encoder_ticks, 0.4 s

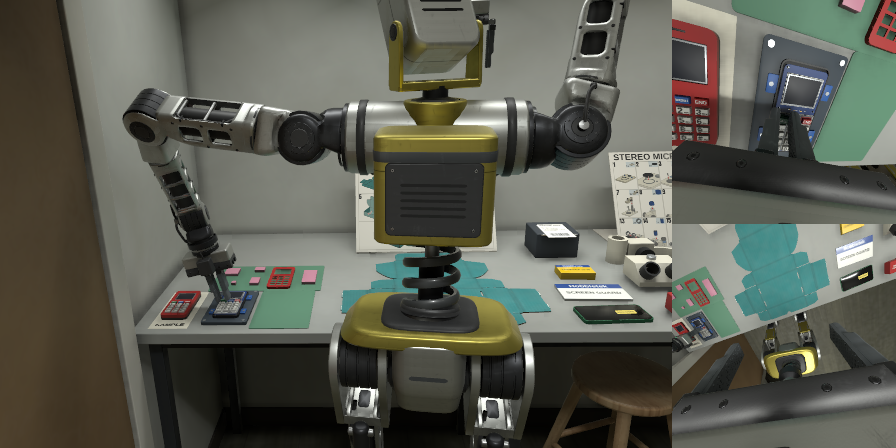R joints 152 16 -111 83 -32 100 -119, 338 -47 554, 0 0 -100, 0 -100 0, 110. L joints -8 100 -49 98 121 -30 -13, 239 491 33, 7 -21 -98, 12 -97 22, 12. Torso joints 471. Base. Camera -869 4 589, 94 17 -31, 17 -98 -3
3782,2232,790,2994,1685,3182,691,110,1953,3189,1492,3166,3419,1705,1904,12,471,0,0,2048

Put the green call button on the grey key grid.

3782,2232,790,2994,1685,3182,691,110,1953,3186,1497,3160,3417,1696,1905,27,471,0,0,2048
